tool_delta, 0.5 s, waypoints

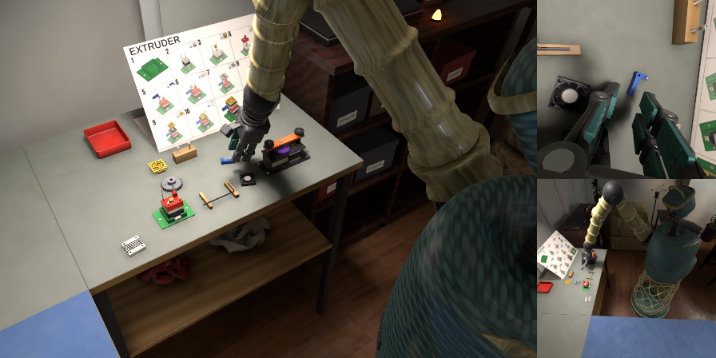R -57 837 1000, -25 94 24, -25 -30 92, 28. Base. Camera 895, 2 68 73, 100 -2 0

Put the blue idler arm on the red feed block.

R496502502499500512500 B500500500
